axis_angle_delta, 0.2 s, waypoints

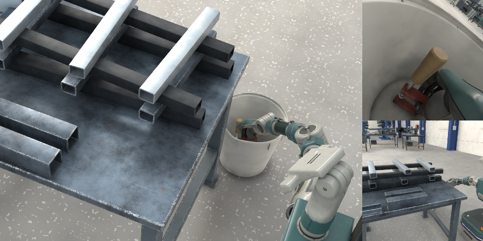R 361 -740 119, 2 7 -100, 55 -84 -5, 17, tips 15 29 124, 22 62 125, 4 62 125, -12 61 122, -27 60 109. Camera 158 906 1923, 20 -66 -73, -92 -37 9

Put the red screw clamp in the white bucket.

position: 0.0 0.1 -0.2; rotation: 0.19 0.98 0.05 0.2; gripper: 0.2; thumb: 0.1 4.0 -2.0; index: -0.2 -2.1 -0.9; middle: 0.0 -1.5 -0.8; ring: 0.1 -0.7 -0.3; little: 0.0 -0.1 0.0
